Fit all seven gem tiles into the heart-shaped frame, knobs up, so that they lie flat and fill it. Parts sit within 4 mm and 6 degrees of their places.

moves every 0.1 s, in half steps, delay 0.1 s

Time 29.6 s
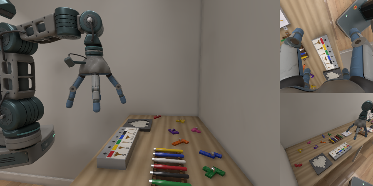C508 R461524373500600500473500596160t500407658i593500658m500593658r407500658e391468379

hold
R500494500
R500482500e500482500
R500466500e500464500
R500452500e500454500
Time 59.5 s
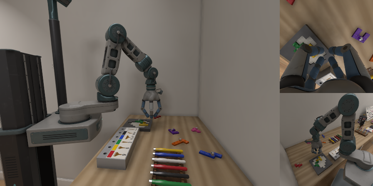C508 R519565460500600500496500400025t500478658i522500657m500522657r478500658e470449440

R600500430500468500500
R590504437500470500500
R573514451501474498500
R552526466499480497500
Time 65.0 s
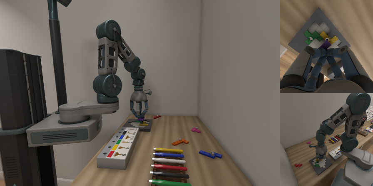C508 R496566465500600500485500401008t500487657i514500657m500515657r487500657e463448430

R497528503500502500500
R499516502
R500506500
hold
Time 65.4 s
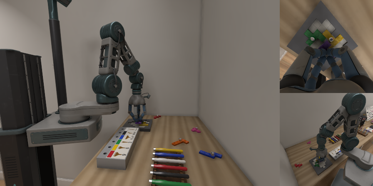C508 R494572466500600499483499401008t500487657i514500657m500515657r487500657e467449433

hold
hold
R500502500
R500504500
R502508501500498500500
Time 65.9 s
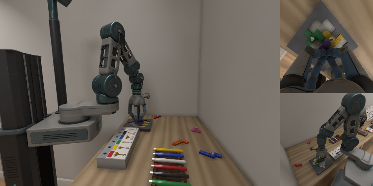C508 R494572466500600500483500401008t500487657i514500657m500515657r487500657e467449433

R502508501e511504500
R500508500e510504498
R498508499e507504499
R500510500
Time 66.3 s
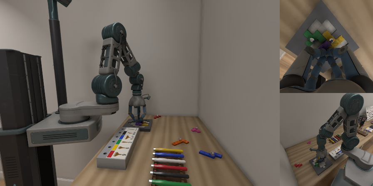C508 R494574466500600499484499401008t500487657i514500657m500515657r487500657e469450433

R500510500
R500508500
R500508500
R500508500e508504497
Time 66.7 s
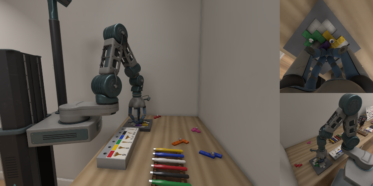C508 R494576466500600500484499401008t500487657i514500657m500515657r487500657e470450435

hold
hold
hold
Ri486501493m500483491r515501492
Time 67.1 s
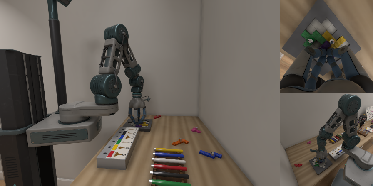C508 R494577466500600500484500401008t500487657i514500657m500515657r487500657e471451434

hold
R500500500
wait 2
Rt500505498i492500496m500491495r508500496
R500498500t500501500i499500500m500499500r501500500
Rt500498500i502500500m500502500r498500500
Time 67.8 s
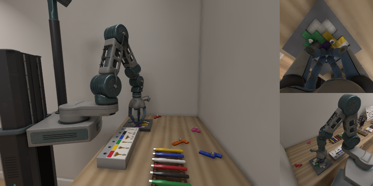C508 R494577466500600500484500401009t500487657i515500657m500515657r487500657e471451434

Rt500496500i504500500m500504500r496500500
R500498500t500492499i508500499m500507499r492500499e500502489
R500494500i507500500e498502484
R501476498i503500500m500503500e489496471
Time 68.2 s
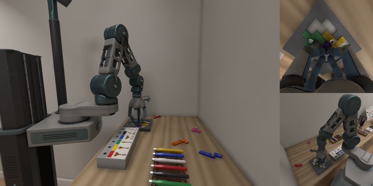C508 R494576466500600500484500401018t500482658i519500657m500519658r482500658e471451433

R501456498r498500500
R508450491500498500500
R520454478500494500500
R541472455500488500500
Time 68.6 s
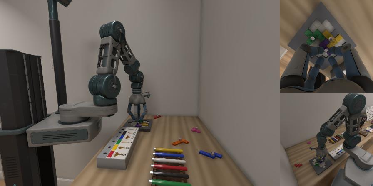C508 R495569465500600500484500401025t500478657i522500657m500522658r478500657e468450426

R559488434500480500500
R572498418500474500500
R580500410500470500500
R584500406500470500500
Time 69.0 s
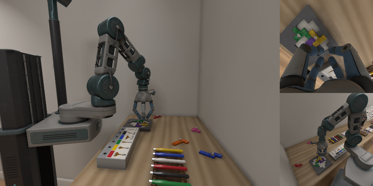C508 R506565453500600500498500400025t500478657i522500657m500522658r478500657e468450417

R585500404500470500500
R584500406500470500500
R583500408499470497500
R583500408499470497500
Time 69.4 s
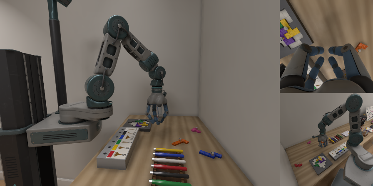C508 R524565433499600500520501402025t500478657i522500657m500522658r478500657e476452410

R584500406498468499500
R584500406500468500500
R584500406501470498500
R584500406499470497500
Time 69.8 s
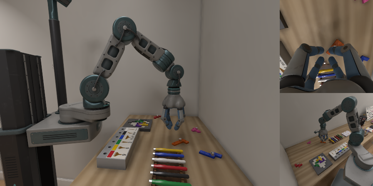C508 R543565413499600500542501409025t500478657i522500657m500522658r478500657e486457403

R582500407498470499500
R579500412500470500500
R575502417501472498500
R562512431499474497500
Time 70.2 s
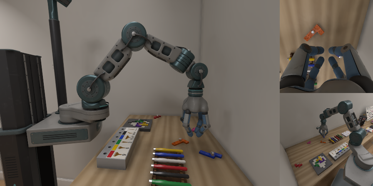C508 R560565393499600500561501420025t500478657i522500657m500522658r478500657e497466394

R548522449499478497500
R530534471499486497500
R514540487
R506534496498498499500
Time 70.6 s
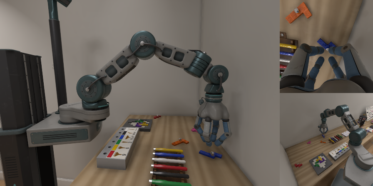C508 R571569381500600501572501431025t500478657i522500657m500522658r478500657e505475389

R503522499
R500512500
hold
hold
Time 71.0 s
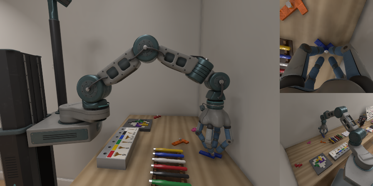C508 R571575381500600500573500432025t500478657i522500657m500522658r478500657e507478389

hold
R500502500
R500506500
R500510500
R500512500
